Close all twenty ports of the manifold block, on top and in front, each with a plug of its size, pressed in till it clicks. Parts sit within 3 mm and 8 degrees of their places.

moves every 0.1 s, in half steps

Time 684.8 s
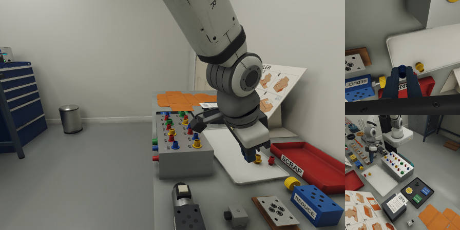C520 R549556346540586532480474595012e471445290

R415478514522500469500
R416468518520500467500
R419458521520500467500
R420456529518502468500
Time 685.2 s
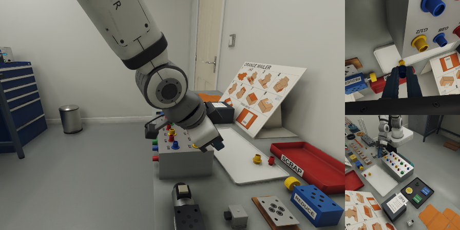C520 R533550349557570542474467591012e455439284

R422460537517504466500
R422476545513504465500
R419492554511506463500
R416502557509508463500
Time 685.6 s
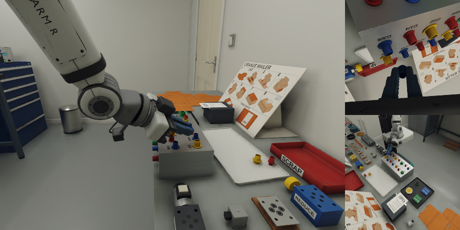C520 R513545359577545546468465588012e447438288

R413504551504510462500
R408508540498512464500
R407516534495512464500
R416530538491514465500
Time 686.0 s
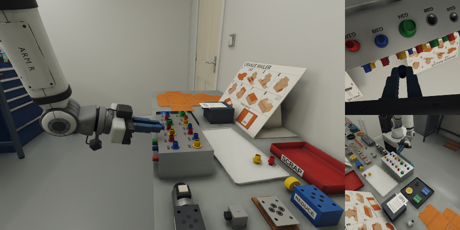C520 R493548367589524538468475591012e440446310

R430544547487518468500
R447554560484520471500
R465558565482522473500
R482554561482522475500
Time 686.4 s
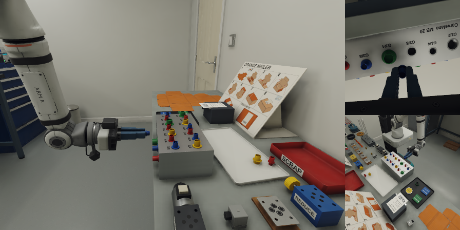C520 R483559380598507521480492598012e429465337

R494544550483522479500
R500524527489514488500
R500508508
hold
